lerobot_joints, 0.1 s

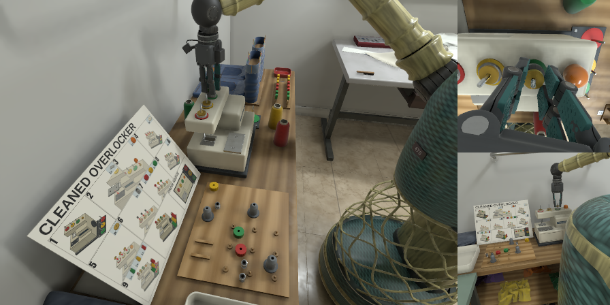R joints 133 26 42 81 -47 -76 56, 851 -196 230, -1 0 -100, -40 -91 0, 24. Torso joints 470. Base. Camera 750 582 617, 4 -75 -66, -100 -5 0
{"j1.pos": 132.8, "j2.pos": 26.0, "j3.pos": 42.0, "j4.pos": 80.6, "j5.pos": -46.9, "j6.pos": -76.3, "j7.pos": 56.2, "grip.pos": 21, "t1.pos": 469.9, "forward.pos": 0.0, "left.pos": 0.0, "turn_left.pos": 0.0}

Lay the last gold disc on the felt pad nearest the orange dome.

{"j1.pos": 132.5, "j2.pos": 26.0, "j3.pos": 41.6, "j4.pos": 81.2, "j5.pos": -47.1, "j6.pos": -75.2, "j7.pos": 56.5, "grip.pos": 19, "t1.pos": 469.9, "forward.pos": 0.0, "left.pos": 0.0, "turn_left.pos": 0.0}
